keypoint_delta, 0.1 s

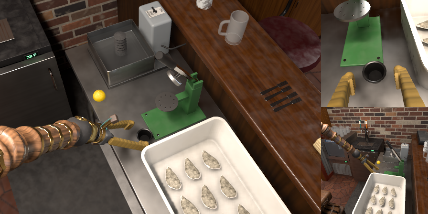R -34 1246 668, 57 73 37, 54 0 -84, 87. Camera 1321, 4 84 54, 100 -5 0

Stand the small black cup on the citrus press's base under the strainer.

R516521511501500500501500500
